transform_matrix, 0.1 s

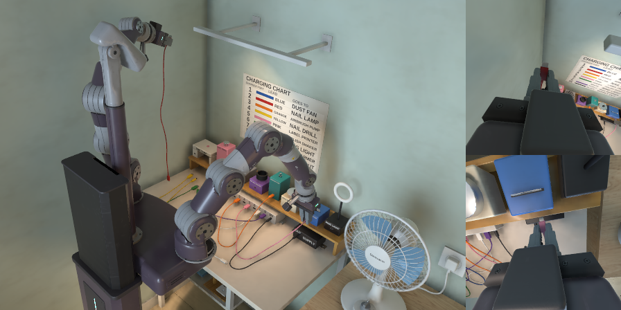R 520 -297 119, 25 -1 -97, -1 -100 1, 11. L 379 317 675, 87 28 -42, 26 -96 -11, 15. Base. Camera -642 -956 1154, 64 57 -51, 69 -73 4
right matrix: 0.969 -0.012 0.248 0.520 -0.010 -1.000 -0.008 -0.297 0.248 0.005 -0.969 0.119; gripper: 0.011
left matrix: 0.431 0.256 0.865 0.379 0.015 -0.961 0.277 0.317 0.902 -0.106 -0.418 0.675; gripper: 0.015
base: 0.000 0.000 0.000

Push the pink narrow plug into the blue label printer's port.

right matrix: 0.968 -0.007 0.249 0.523 -0.006 -1.000 -0.004 -0.283 0.249 0.002 -0.969 0.107; gripper: 0.000
left matrix: 0.430 0.255 0.866 0.379 0.016 -0.961 0.276 0.318 0.903 -0.105 -0.417 0.675; gripper: 0.000
